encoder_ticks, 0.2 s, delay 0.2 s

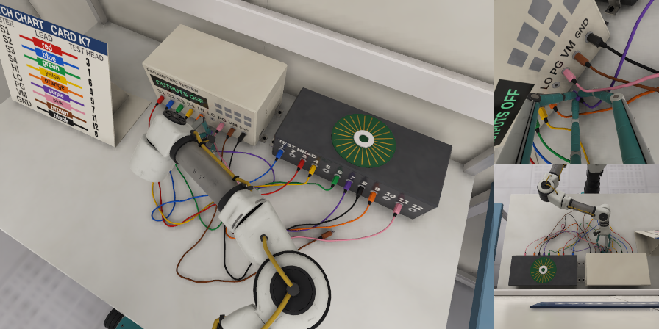R joints 100 24 -94 95 -130 69 72, 730 32 22, 69 9 -71, -71 -10 -70, 7, tips 0 -7 198, 11 4 199, -11 3 199. Torso joints 253. Base. Camera 386 -288 724, 40 21 -89, 47 -88 0
3188,2323,973,3124,572,2830,2867,7,0,-7,198,11,4,199,-11,3,199,253,0,0,2048

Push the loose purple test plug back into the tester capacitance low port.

3188,2299,977,3131,558,2893,2940,0,0,-4,196,-1,0,195,0,-1,195,253,0,0,2048
